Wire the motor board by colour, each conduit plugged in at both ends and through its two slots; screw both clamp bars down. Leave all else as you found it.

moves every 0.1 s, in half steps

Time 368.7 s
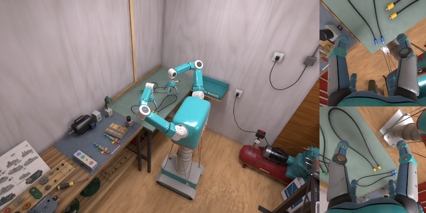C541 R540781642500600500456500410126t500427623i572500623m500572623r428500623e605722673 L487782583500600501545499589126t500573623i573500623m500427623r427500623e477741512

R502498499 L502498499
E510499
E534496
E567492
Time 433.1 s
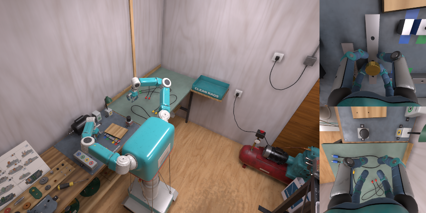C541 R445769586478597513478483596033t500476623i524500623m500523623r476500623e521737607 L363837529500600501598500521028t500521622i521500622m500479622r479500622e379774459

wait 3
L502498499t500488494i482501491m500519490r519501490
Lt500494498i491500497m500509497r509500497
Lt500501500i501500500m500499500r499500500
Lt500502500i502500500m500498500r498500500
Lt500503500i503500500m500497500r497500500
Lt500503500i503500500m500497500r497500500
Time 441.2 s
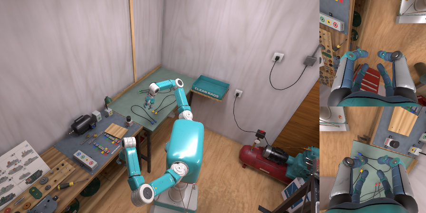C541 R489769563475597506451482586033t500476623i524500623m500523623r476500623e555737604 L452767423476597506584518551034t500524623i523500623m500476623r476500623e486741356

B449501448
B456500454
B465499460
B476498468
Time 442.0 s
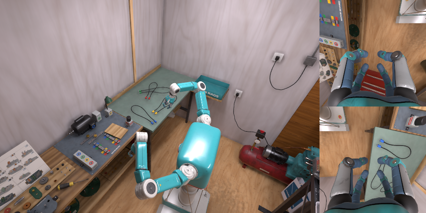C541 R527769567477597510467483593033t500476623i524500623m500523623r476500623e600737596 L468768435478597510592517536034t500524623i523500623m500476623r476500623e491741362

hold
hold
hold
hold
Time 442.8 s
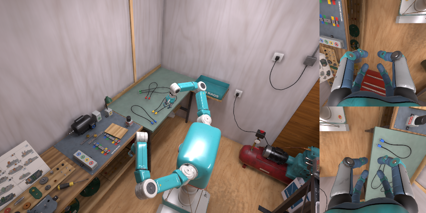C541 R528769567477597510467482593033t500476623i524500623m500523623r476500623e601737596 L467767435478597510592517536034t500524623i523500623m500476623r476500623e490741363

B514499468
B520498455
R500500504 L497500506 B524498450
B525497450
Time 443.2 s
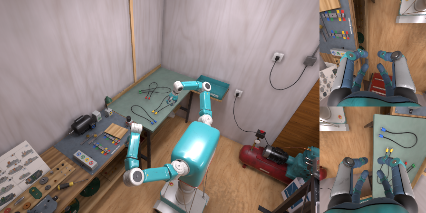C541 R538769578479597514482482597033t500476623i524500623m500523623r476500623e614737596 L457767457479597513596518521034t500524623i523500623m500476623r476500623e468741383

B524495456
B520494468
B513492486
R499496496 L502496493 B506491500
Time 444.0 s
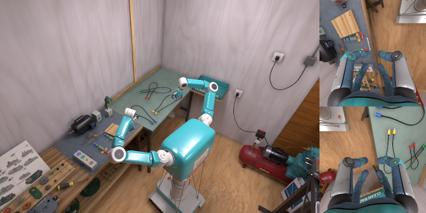C541 R549768593481597518502482598033t500476623i524500623m500523623r476500623e627737597 L447767490482597518598518502034t500524623i523500623m500476623r476500623e439741419

R497498497 L496500499 B549494480
B545494483
R504498501 B535493493
B520492506
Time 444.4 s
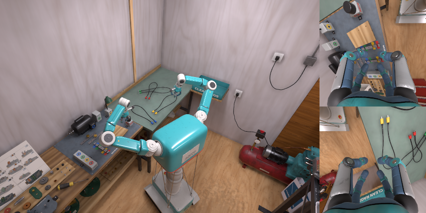C541 R548769610484597519513483598033t500476623i524500623m500523623r476500623e626737602 L434768520485597519598517490034t500524623i523500623m500476623r476500623e420741447

L503494490
hold
hold
hold
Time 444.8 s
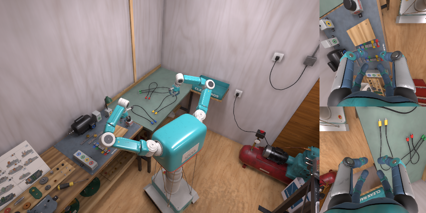C541 R544768611484597519511482598033t500476623i524500623m500523623r476500623e622737606 L433767518484597519598518492034t500524623i523500623m500476623r476500623e421741444

hold
hold
hold
hold
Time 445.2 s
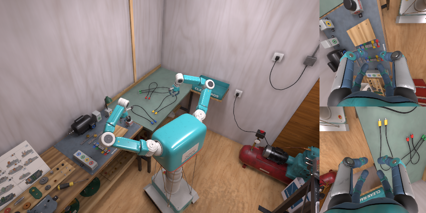C541 R544769611484597519511482598033t500476623i524500623m500523623r476500623e622737606 L433767519484597519598518492034t500524623i523500623m500476623r476500623e421741444

hold
B500500500
hold
hold
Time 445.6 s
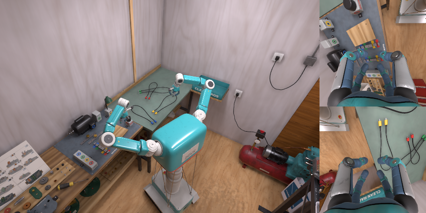C541 R544769611484597519511482598033t500476623i524500623m500523623r476500623e622737606 L433767518484597519598518492034t500524623i523500623m500476623r476500623e422741444

hold
hold
hold
R492506491502470494500
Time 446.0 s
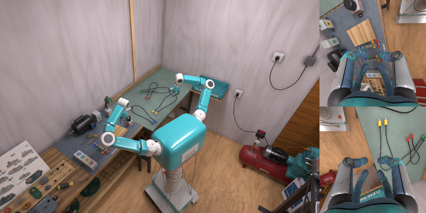C541 R544769612484597519511482598033t500476623i524500623m500523623r476500623e622737606 L432767519484597519598517492034t500524623i523500623m500476623r476500623e421741444

R483516486506442487500
R479520485507432485500
R479520482507430485500
R479520482507430485500
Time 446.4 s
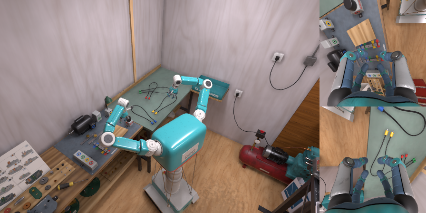C541 R540773609485598516469480593033t500476623i524500623m500523623r476500623e617738608 L432767519484597519598517492034t500524623i523500623m500476623r476500623e421741444

R480520483506430487500e475502508
R480520483505430488500
R480518483505430488500
R480518483505430488500
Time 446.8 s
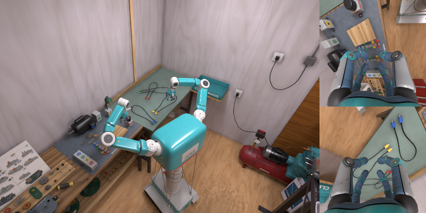C541 R535778605488598512420483557033t500476623i524500623m500523623r476500623e611739611 L432767519484597519598518492034t500524623i523500623m500476623r476500623e421741444

R477520484505430488500
R479520485505430488500
R480520483503430490500
R480518483502430491500e471508507
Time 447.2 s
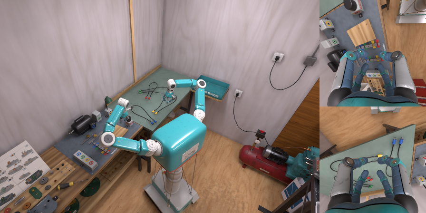C541 R531782602491599510402489514033t500476623i524500623m500523623r476500623e604742613 L432767519484597519598517492034t500524623i523500623m500476623r476500623e421741444

R480518483502430491500e469508506
R480518483502430491500e471512507
R480520483502430491500e468516507
R480520483501430493500e468516507
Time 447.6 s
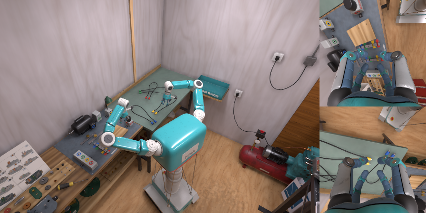C541 R525788598494600506411497455033t500476623i524500623m500523623r476500623e598745615 L432767519484597519598517492034t500524623i523500623m500476623r476500623e421741444

R480520483501430493500
R479520485500430494500
R477520484500428494500
R480518483501428496500
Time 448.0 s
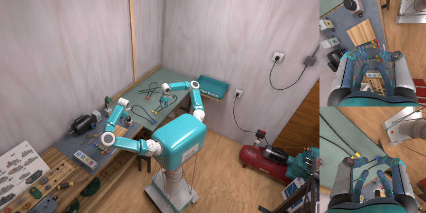C541 R521793595496600503446500416033t500476623i524500623m500523623r476500623e590749616 L432767519484597519598518492034t500524623i523500623m500476623r476500623e421741444

R480518483498430496500
R480520483498430496500e470516501
R480520483498428496500e472514500
R480520483497430497500
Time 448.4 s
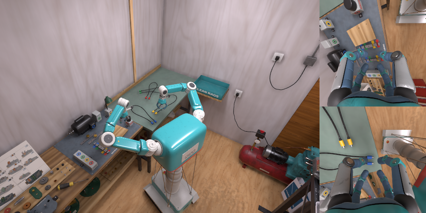C541 R516798591499600500498500400033t500476623i524500623m500523623r476500623e583753616 L432767519484597519598517492034t500524623i523500623m500476623r476500623e421741444

R480520483497430497500
R480518483496428499500
R479518482496428499500
R479518485497430500500
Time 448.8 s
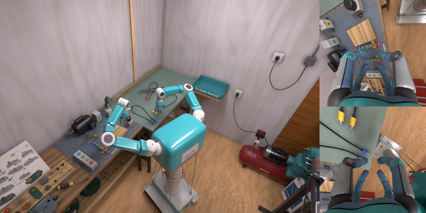C541 R511803587502600497550496414033t500476623i524500623m500523623r476500623e576759616 L432767519484597519598517492034t500524623i523500623m500476623r476500623e421741444

R480520483496430502500e474520497
R480520483494430500500e471518494
R480520483494430500500e471522494
R482522485494434500500e475524495
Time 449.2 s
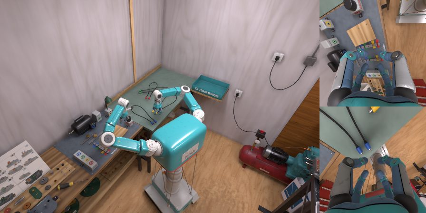C541 R507807584504600494584494445033t500476623i524500623m500523623r476500623e570764615 L432767519484597519598518492034t500524623i523500623m500476623r476500623e421741444

R483526486494440500500e478522495
R488536490496456502500
R491542492499472502500
R497548495499486502500
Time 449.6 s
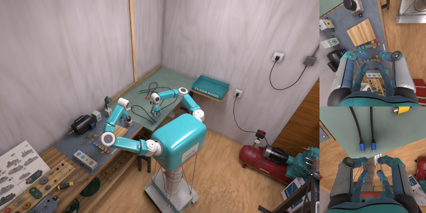C541 R504814582506600492598493482033t500476623i524500623m500523623r476500623e566769614 L432767519484597519598517492034t500524623i523500623m500476623r476500623e421741444

R501550498
R503532500500500500500
R501510498
hold
